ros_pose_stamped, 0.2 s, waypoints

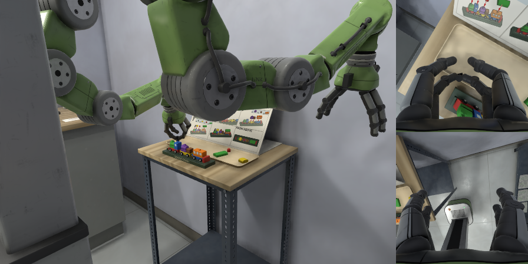R 592 -288 205, 14 9 -99, -19 -97 -12, 126, tips 18 -74 147, 18 74 147, -18 74 147, -18 -74 147. L 544 354 57, 44 23 -87, 47 -88 0, 19, tips 18 18 147, 18 -18 147, -18 -15 146, -18 7 143. Base. Camera -179 -492 389, 67 68 -28, 70 -71 -4
right_pose: {position: {x: 0.5918, y: -0.2881, z: 0.2048}, orientation: {x: -0.992, y: 0.100, z: -0.063, w: 0.052}}
right_gripper: {position: 0.1261}
right_thumb: {thumb_x: 0.0184, thumb_y: -0.0738, thumb_z: 0.1467}
right_index: {index_x: 0.0184, index_y: 0.0736, index_z: 0.1467}
right_middle: {middle_x: -0.0184, middle_y: 0.0736, middle_z: 0.1467}
right_ring: {ring_x: -0.0184, ring_y: -0.0736, ring_z: 0.1467}
left_pose: {position: {x: 0.5438, y: 0.3544, z: 0.0568}, orientation: {x: -0.938, y: -0.233, z: -0.249, w: 0.063}}
left_gripper: {position: 0.0193}
left_thumb: {thumb_x: 0.0184, thumb_y: 0.0177, thumb_z: 0.1467}
left_index: {index_x: 0.0184, index_y: -0.0177, index_z: 0.1466}
left_middle: {middle_x: -0.0184, middle_y: -0.0155, middle_z: 0.1459}
left_ring: {ring_x: -0.0184, ring_y: 0.0066, ring_z: 0.1427}
base: {forward: 0.0000, left: 0.0000, turn_left: 0.000}

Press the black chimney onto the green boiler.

right_pose: {position: {x: 0.5917, y: -0.2883, z: 0.2048}, orientation: {x: -0.992, y: 0.100, z: -0.063, w: 0.052}}
left_pose: {position: {x: 0.5298, y: 0.3479, z: 0.0847}, orientation: {x: -0.919, y: -0.303, z: -0.239, w: 0.080}}
left_thumb: {thumb_x: 0.0184, thumb_y: 0.0181, thumb_z: 0.1463}
left_index: {index_x: 0.0184, index_y: -0.0180, index_z: 0.1467}
left_middle: {middle_x: -0.0184, middle_y: -0.0009, middle_z: 0.1393}
left_ring: {ring_x: -0.0184, ring_y: -0.0083, ring_z: 0.1348}
base: {forward: -0.0001, left: 0.0001, turn_left: 0.000}
